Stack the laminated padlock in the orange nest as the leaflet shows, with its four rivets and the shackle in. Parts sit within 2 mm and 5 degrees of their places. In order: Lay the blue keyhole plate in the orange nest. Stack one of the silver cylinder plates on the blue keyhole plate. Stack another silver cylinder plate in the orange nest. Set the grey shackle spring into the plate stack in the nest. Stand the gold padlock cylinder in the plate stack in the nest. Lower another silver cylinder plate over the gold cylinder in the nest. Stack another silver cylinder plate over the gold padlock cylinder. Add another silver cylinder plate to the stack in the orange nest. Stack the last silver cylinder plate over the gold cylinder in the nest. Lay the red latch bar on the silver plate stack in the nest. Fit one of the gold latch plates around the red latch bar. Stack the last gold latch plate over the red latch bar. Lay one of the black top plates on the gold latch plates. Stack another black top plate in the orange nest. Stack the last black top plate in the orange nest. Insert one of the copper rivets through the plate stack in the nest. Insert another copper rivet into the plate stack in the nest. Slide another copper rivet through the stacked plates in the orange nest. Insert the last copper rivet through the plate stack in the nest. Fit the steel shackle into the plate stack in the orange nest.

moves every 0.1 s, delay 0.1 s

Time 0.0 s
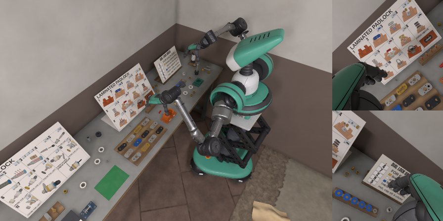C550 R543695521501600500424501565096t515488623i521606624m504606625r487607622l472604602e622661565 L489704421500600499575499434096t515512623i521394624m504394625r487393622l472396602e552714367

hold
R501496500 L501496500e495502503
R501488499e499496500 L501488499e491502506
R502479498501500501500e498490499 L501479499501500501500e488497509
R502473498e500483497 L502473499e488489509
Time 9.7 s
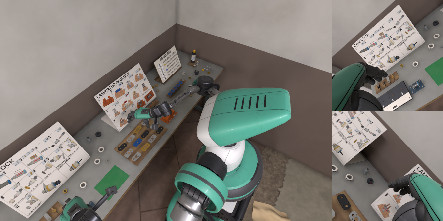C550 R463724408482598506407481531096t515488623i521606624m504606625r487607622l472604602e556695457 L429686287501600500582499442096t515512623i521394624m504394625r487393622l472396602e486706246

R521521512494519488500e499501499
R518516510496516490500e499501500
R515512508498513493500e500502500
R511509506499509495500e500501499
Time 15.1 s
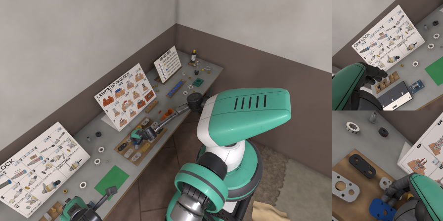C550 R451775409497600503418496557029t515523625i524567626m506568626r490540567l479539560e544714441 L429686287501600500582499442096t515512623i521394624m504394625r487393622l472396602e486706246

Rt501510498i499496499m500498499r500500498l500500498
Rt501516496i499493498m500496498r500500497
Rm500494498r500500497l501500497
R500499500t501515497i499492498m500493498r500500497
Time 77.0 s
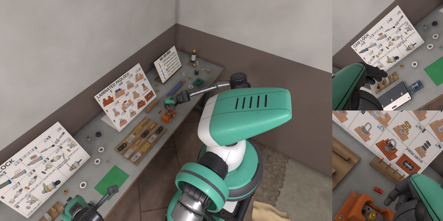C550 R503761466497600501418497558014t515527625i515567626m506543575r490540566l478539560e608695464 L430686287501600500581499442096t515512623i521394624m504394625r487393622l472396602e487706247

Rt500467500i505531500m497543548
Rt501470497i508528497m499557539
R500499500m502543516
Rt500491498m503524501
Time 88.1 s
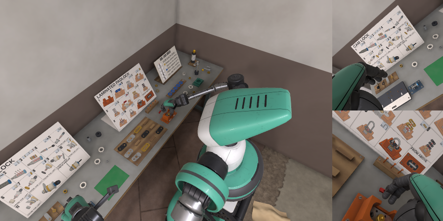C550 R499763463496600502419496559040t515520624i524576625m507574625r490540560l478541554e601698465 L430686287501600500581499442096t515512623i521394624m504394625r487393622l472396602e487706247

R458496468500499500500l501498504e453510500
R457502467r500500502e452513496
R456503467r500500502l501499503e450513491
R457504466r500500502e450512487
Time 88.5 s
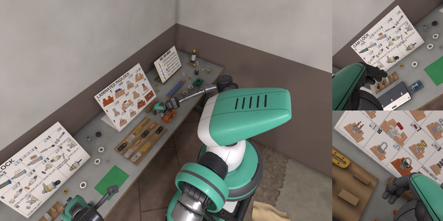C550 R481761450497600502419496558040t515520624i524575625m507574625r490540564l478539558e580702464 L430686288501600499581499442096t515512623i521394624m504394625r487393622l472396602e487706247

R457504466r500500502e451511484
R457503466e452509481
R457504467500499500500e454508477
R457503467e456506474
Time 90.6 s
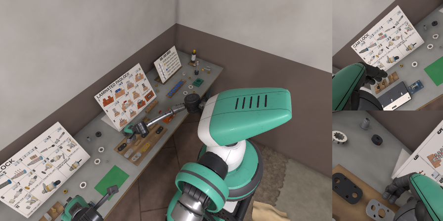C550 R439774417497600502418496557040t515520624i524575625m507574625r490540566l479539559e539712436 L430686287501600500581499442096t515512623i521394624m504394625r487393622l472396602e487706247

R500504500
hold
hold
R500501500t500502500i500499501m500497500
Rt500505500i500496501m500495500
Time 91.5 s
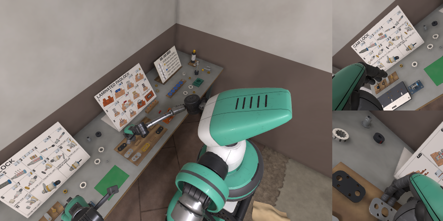C550 R439775417497600502418496557031t515523624i524568626m507568626r490540566l479539559e539712436 L430686287501600500581499442096t515512623i521394624m504394625r487393622l472396602e487706247

Rt501500500i500496500m499500500
Rt501506499i499497499m499498499
Rt501511498i499496498m499495498r500500497l500501498
Rt502515496i499494497m500493497l501500497
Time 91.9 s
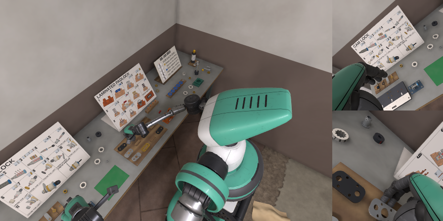C550 R439775417496600502418496557029t515523624i524566626m506567625r490540565l479539559e539712436 L430686287501600500581499442096t515512623i521394624m504394625r487393622l472396602e487706247

R500500500i499494498r500500497l501500497
R500493501t501515497i499493499m500493498r500500497l501501498
R502483502500500500500r500500497l501500498
R507473505i499492498l500500498
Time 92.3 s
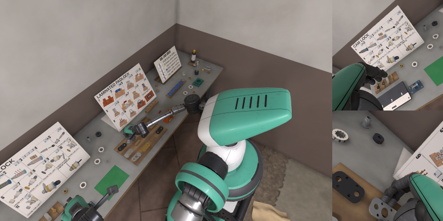C550 R439772418497600502418496557028t515524624i524567626m506567625r490540561l479540555e539711437 L430686287501600500581499442096t515512623i521394624m504394625r487393622l472396602e487706247

R513469510r500500497l500500498e511486520
R525475519e521487528
R535484528r500501497l500501498e532491534
R541493533e540496534
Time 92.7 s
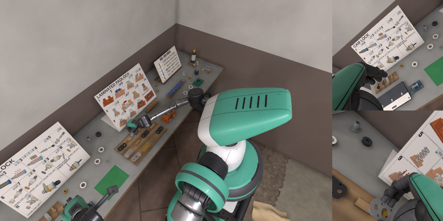C550 R449762425496600503418495557028t515524625i524566625m506566625r490540558l479540553e548707448 L430686287501600500581499442096t515512623i521394624m504394625r487393622l472396602e487706247

R543497534e543497531
R544499534r500501499l500501499e546495527
R544500534e547494523
R544500534e548492520
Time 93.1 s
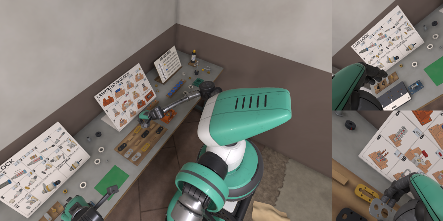C550 R467761439496600503418495557028t515524625i524566625m506566625r490541557l478541552e567705460 L430686287501600500581499442096t515512623i521394624m504394625r487393622l472396602e487706247

R544501533r499501499l500501499
R543500533
R543499533
R542499533
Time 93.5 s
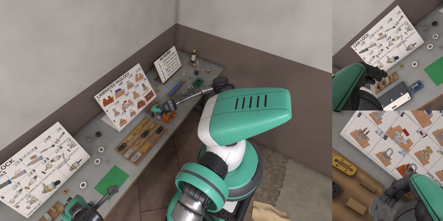C550 R486761453496600503418495557028t515524625i524566625m506566625r490542556l478542551e589701465 L430686288501600500581499442096t515512623i521394624m504394625r487393622l472396602e487706247

R541500532
R535503527
R528507522
R517511513500500499500
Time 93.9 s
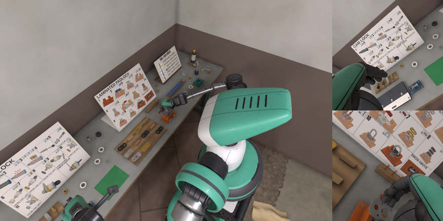C550 R501763464496600502418495557028t515524625i524566625m506566625r490542556l478542551e605697464 L430686287501600500581499442096t515512623i521394624m504394625r487393622l472396602e487706247

R508512507
R503508502
hold
hold
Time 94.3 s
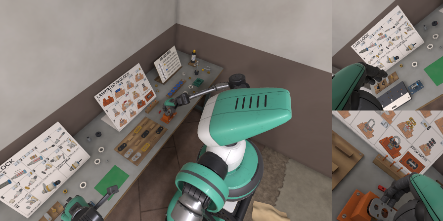C550 R503766466497600502418496557028t514524625i524566625m506566625r490542556l478542551e607697464 L430686287501600500581499442096t515512623i521394624m504394625r487393622l472396602e487706247

R500500500
hold
R499501500e497497501
R499502499501500499500
R499502500
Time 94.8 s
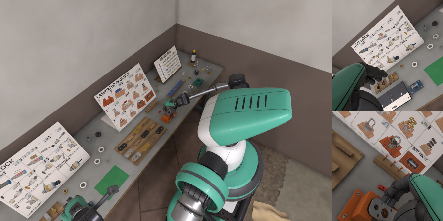C550 R503767466497600503418496557028t514524625i524566625m506566625r490542556l478542551e606696464 L430686288501600499581499442096t515512623i521394624m504394625r487393622l472396602e487706247

R500503500
R500502500
R500502500
R500503500
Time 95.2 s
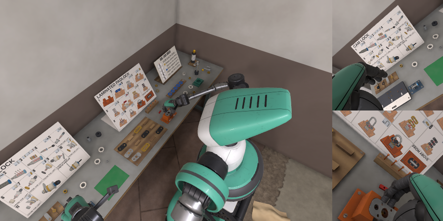C550 R503768466498600503418496557028t514524625i523566625m506566625r490542556l478542551e605697464 L430686288501600499581499442096t515512623i521394624m504394625r487393622l472396602e487706247

R500503500
hold
Rt500515497i500494499r500501500
hold
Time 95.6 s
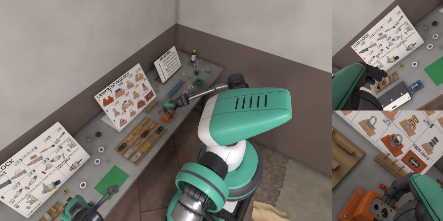C550 R503769466498600503418496557028t514524625i524566625m506566625r490542556l478542551e605697464 L430686288501600500581499442096t515512623i521394624m504394625r487393622l472396602e487706247

hold
R500502499
R500505499
R500507499
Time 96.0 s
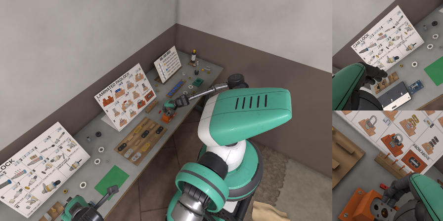C550 R503770466498600503418496557028t514524625i524566626m506566626r490543556l478542551e605698464 L430686288501600500581499442096t515512623i521394624m504394625r487393622l472396602e487706247

R500507499
R500507499
R500506499t501511497i499495499m500495498
R500504499t500504499i500498499m500498499
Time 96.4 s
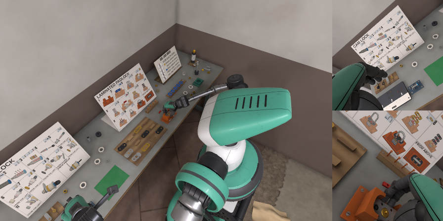C550 R503772466498600503418496558028t514524625i524566626m506567626r490543556l478542551e605699464 L430686288501600499581499442096t515512623i521394624m504394625r487393622l472396602e487706247

Rt500499500i500501500m500501500
Rt500499500i500501500m500501500
Rt500498500i500502500m500502500
Rt500498500i500502500m500502500
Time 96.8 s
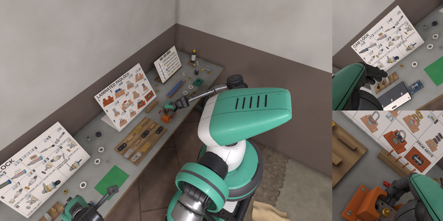C550 R503773466498600503418496557031t514522625i524568626m506568626r490543556l478542551e605699464 L430686288501600499581499442096t515512623i521394624m504394625r487393622l472396602e487706247

Rt500495500i500506500m500505500r500499501l500499501
Rt501498500i500506500r500498504l501498504
Rt501500500i501506500r500499504l500499503
Rr500499507l501498505
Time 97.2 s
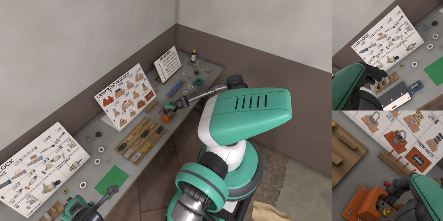C550 R503773466498600503418496557040t514519625i524574626m506573626r490541559l478541554e604699464 L430686287501600500581499442096t515512623i521394624m504394625r487393622l472396602e487706247

R500498501i500501500l500500503
R500492500i500498500r500499505l500500503
R499484499t500499500i500499500m500501500r500500502l500500502
R496475494r500500502
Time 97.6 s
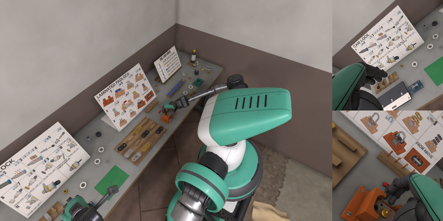C550 R502770466498600503418496557039t515520625i524575626m506574626r490540565l478540558e605698464 L430686288501600499581499442096t515512623i521394624m504394625r487393622l472396602e487706247

R492471487
R485477475500501500500l501500501
R477486465500502500500
R473495458500502500500e461510501
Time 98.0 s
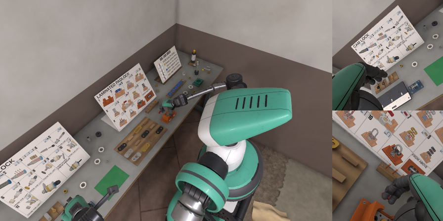C550 R496760456498600503419496558040t514520625i524575626m506574626r490540566l479540559e599699465 L430686287501600499581499442096t515512623i521394624m504394625r487393622l472396602e487706247

R473501457500502500500l500499501e457511498
R473503456500502500500e456513494
R473503456500502500500e455515491
R473503455500502501500e455514487
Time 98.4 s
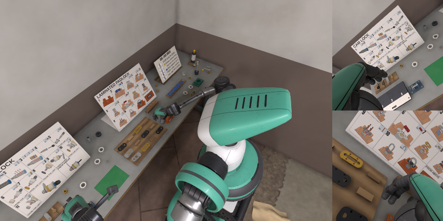C550 R485761438498600503421496561040t514520625i524575626m506574626r490540566l478539560e580704463 L430686288501600499581499442096t515512623i521394624m504394625r487393622l472396602e487706247

R473503456e455514484
R472502456499501500500e456512480
R473503456499502500500e456512477
R473502456500502501500e457509474
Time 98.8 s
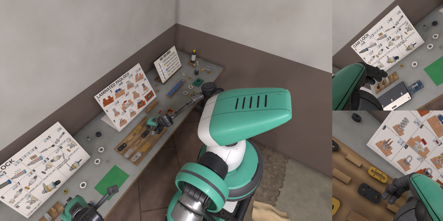C550 R473762419498600503422497563040t514520625i524575626m506574626r490540566l478539560e561709455 L430686288501600499581499442096t515512623i521394624m504394625r487393622l472396602e487706247

R473503456500502501500e459509471
R472502456e461507467
R473502456500502501500e464506464
R475502457e467505463
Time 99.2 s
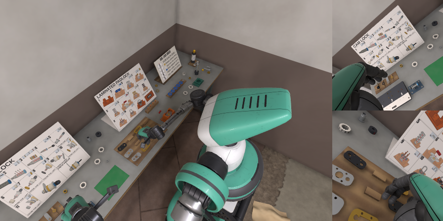C550 R461764401497600503424496565040t514520625i524575626m506574626r490540566l478539560e544712442 L430686287501600499581499442096t515512623i521394624m504394625r487393622l472396602e487706247

R476504459500501500500e471504463
R479507466500501500500e477504467
R484509473499501501500e484503472
R491512484499501501500
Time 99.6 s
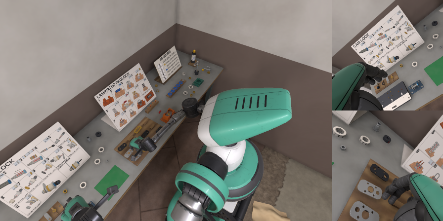C550 R452767386498600503425496566040t514520625i524575626m506574626r490540566l478539560e534714428 L430686287501600500581499442096t515512623i521394624m504394625r487393622l472396602e487706247

R496511493
R499508498
hold
hold
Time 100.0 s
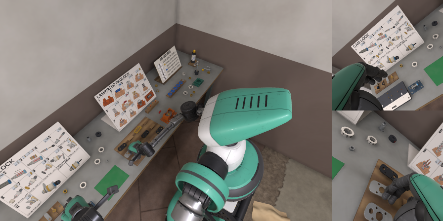C550 R451770384497600502426496567040t514520625i524575626m506574626r490540566l478539560e533715425 L430686287501600499581499442096t515512623i521394624m504394625r487393622l472396602e487706247

hold
R501503500
R502507501
R502510501
R501511501
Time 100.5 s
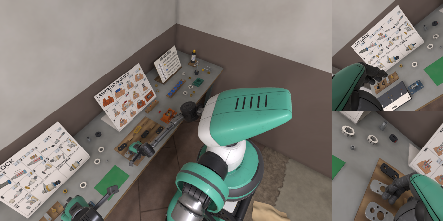C550 R451772384497600502426496567040t514520625i524575626m506574626r490540566l478539560e534716425 L430686287501600500581499442096t515512623i521394624m504394625r487393622l472396602e487706247

R501509500
R500506499
R500503499
hold
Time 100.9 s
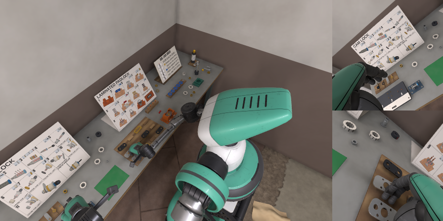C550 R451775384497600502426496567040t514520624i524575626m506574626r490540566l478539560e534717424 L430686287501600500581499442096t515512623i521394624m504394625r487393622l472396602e487706247

Rt501503500i500496500m500496500
Rt501505500i500494500m500494500
Ri500494500m500494500
R500501501t501505500i500494500m500494500
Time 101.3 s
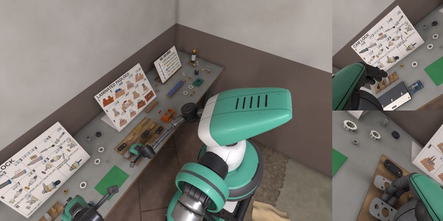C550 R451775384497600502426496567032t515523624i524569626m506569626r490540566l478539560e534717424 L430686287501600500581499442096t515512623i521394624m504394625r487393622l472396602e487706247

Rt500505500i500494500m500494500
Rt501500500i500496500m500499499
R500501501501500500500t501506499i499497499m500497498r500500499l501500499
Rt501511497i499495498m500495497r500500497l501500497
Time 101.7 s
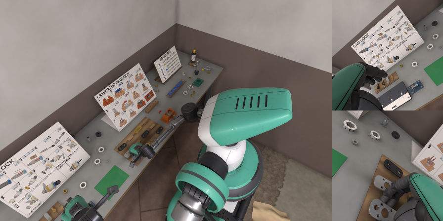C550 R451775384497600502426496567030t515522625i524566626m506567626r490540566l478539560e534717424 L430686287501600500581499442096t515512623i521394624m504394625r487393622l472396602e487706247

R501500500t501516496i499494498m500493498
R500493501r500500497l501500497
R501484502i499493498m499493498r500500497l501501497
R503475506
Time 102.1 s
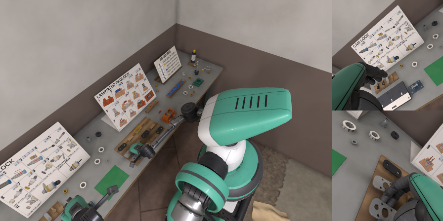C550 R452772384497600503426496567028t515524624i524566626m507567626r490540562l479539556e534717425 L430686287501600500581499442096t515512623i521394624m504394625r487393622l472396602e487706247

R507471512500499500500r500500497l500500498e503488519
R514475523500498500500r500500497l500500498e512488529
R521482535e522492537
R526490542500499500500r500501497l500501498e530494539
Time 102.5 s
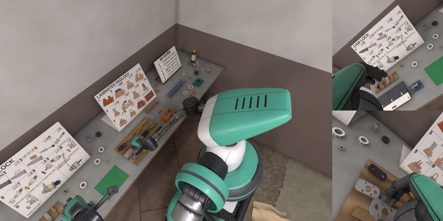C550 R457762393496600503424495565028t515524624i524566625m506566626r490540559l479540553e539712436 L430686287501600500581499442096t515512623i521394624m504394625r487393622l472396602e487706247

R528497544500498499500e534496538
R527499544e537495535
R527500544500498499500e539494532
R527499544500498500500t500514497r500501499l500501499e541492530
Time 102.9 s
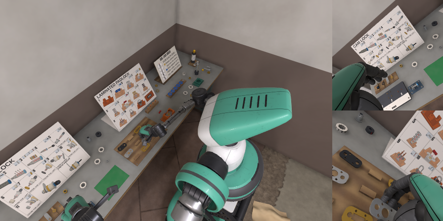C550 R469762412497600503423496563028t515524624i524566625m506566626r490541557l479541552e555710451 L430686287501600500581499442096t515512623i521394624m504394625r487393622l472396602e487706247

R527499544e543491527
R527500544500499500500e544490523
R527499544500498499500r499501499
R528500544500498499500
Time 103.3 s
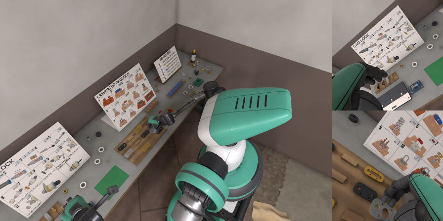C550 R481761430497600503421496561028t514524624i524566625m506567626r490542556l478542551e574706461 L430686287501600500581499442096t515512623i521394624m504394625r487393622l472396602e487706247

R528500545
R528500545500498500500
R527499544
R526499543500498499500e539482504
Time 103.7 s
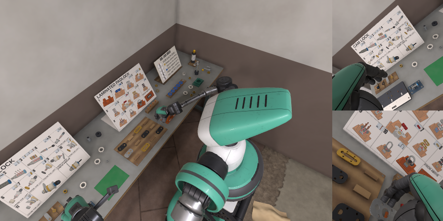C550 R492761449496600503420496559028t514524624i524566625m506567626r490542556l478542551e593701465 L430686288501600500581499442096t515512623i521394624m504394625r487393622l472396602e487706247

R525500540
R522503535500499500500
R517507527
R511511517
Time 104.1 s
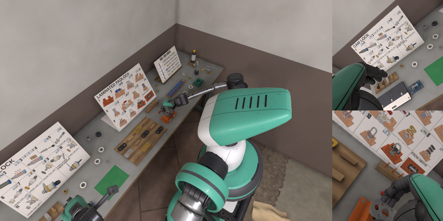C550 R502763464497600502419496558028t514524624i524566625m506567626r490542556l478542551e606696465 L430686287501600500581499442096t515512623i521394624m504394625r487393622l472396602e487706247

R505512508
R502508503
hold
hold
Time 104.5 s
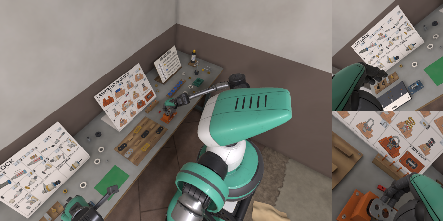C550 R503766466497600502419496558028t514524624i524566625m506567626r490542556l478542551e607697464 L430686287501600500581499442096t515512623i521394624m504394625r487393622l472396602e487706247

R500500499
hold
R499500499501500499500
R498501499
hold
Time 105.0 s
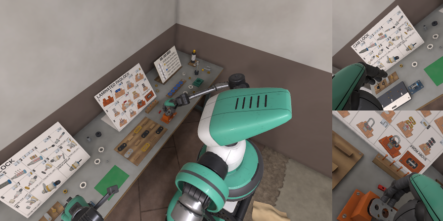C550 R503766466497600503419496558028t514524624i524566625m506567626r490542556l478542551e606697464 L430686287501600499581499442096t515512623i521394624m504394625r487393622l472396602e487706247

R500501499501501500500
R500501500t502515497r500501500
R500502500500500500500
R500503500
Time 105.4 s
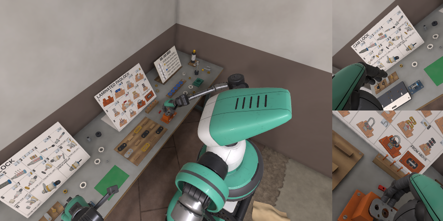C550 R502767466497600504419496558028t514524624i524566625m506567626r490543556l478542551e605697464 L430686287501600500581499442096t515512623i521394624m504394625r487393622l472396602e487706247

R501503500
R501504500
R500503500
hold
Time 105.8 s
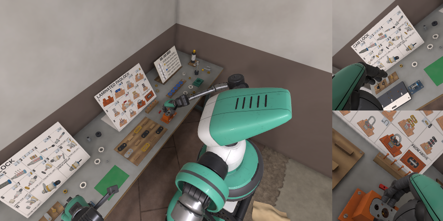C550 R503768466497600504419496559027t514524624i524566625m506566626r490543556l478542551e605698464 L430686287501600500581499442096t515512623i521394624m504394625r487393622l472396602e487706247

hold
R500504499
R500508499
R499510499
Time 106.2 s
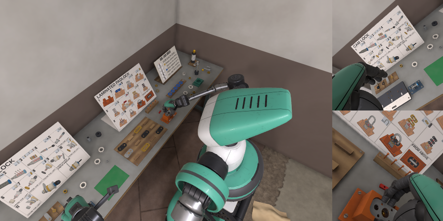C550 R503770466497600504419496559027t514524624i524566625m506567626r490543556l478542551e605698464 L430686287501600500581499442096t515512623i521394624m504394625r487393622l472396602e487706247

R499508499t501511498i499495499m500495499
R500504499t500504499i500498499m500498499
Rt500499500i500501500m500501500
Rt500499500i500501500m500501500
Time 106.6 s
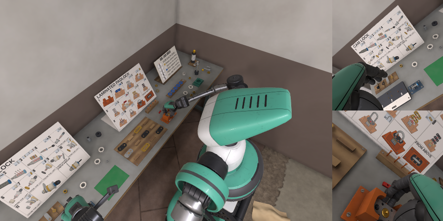C550 R503772466497600504419496559029t514523624i523567625m506567626r490543556l478542551e605699464 L430686288501600500581499442096t515512623i521394624m504394625r487393622l472396602e487706247

Rt500498500i500502500m500502500
Rt500498500i500503500m500502500
Rt500496500i501505500m500504500
Rt500498500
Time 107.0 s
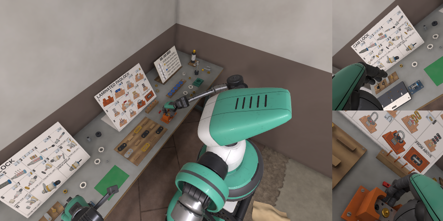C550 R503772466497600504419496559035t514521625i523570625m506570626r490543556l478542551e605699464 L430686287501600500581499442096t515512623i521394624m504394625r487393622l472396602e487706247

Ri501504500
hold
R500499500i500501500
R500492499
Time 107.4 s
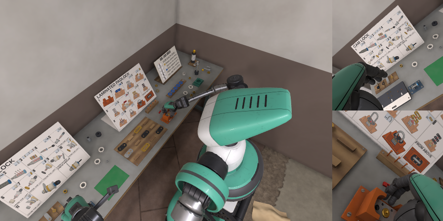C550 R502772466497600504419496558039t514519625i524574625m506572626r490543556l478542551e605699464 L430686287501600500581499442096t515512623i521394624m504394625r487393622l472396602e487706247

R498484498t501499500i500501500m500502500r500499502l500499501
R494476493r500500504l501497503
R489473487i500501500r500499504l501498505
R480478476m500501499r500497504e479499503
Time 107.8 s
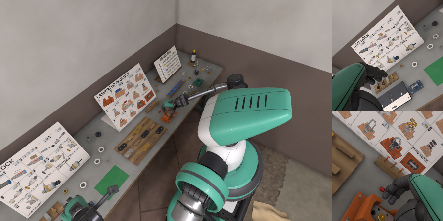C550 R500763463497600504419496558041t515519625i524575625m506574626r490542560l479539554e604698465 L430686287501600499581499442096t515512623i521394624m504394625r487393622l472396602e487706247

R472488467500499500500i500499500r500497504l500500502e467505502
R467497462r500499505l500500502e459510500
R466501460t500501500
R467503460r500500502
